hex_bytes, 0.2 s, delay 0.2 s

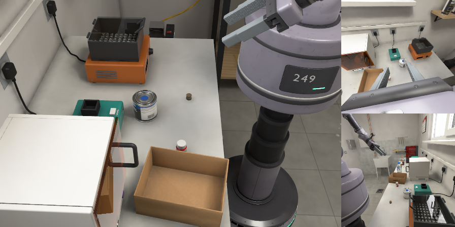R 126 353 628, -71 65 25, 15 -21 97, 57. Camera 725, 0 69 72, 100 0 0

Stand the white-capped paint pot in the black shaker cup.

733738A1E8A46F07AD8FF
